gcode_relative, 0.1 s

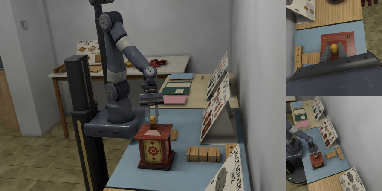R 322 -231 220, 16 -59 -79, -97 -25 -1, 25. Base. Camera 695 -1394 777, -31 89 -34, 95 30 -10

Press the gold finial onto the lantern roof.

G91 G1 X-0.3 Y-0.4 Z-2.6 A0.0 B0.0 C0.0 S0.0
